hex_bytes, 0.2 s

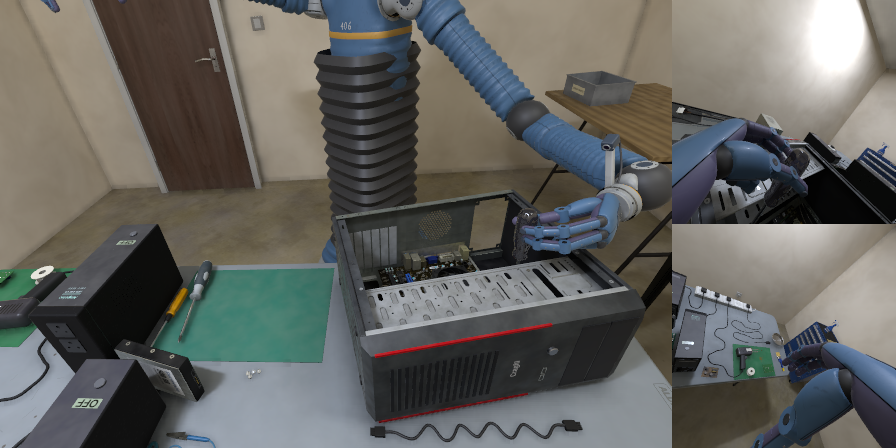R -557 -28 948, 0 100 0, -76 0 -65, 116, tips 15 -27 139, 23 111 142, 6 111 142, -11 112 137. L 286 362 496, -97 21 15, 17 8 98, 30, tips 15 -21 145, 24 -66 142, 6 -65 142, -9 -36 58. Camera 598, -5 55 83, 100 9 0

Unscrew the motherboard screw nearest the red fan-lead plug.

8008008008008008000008008008008008008008008008008008008008437F3805800800800E03800800800800800800800800800800800800
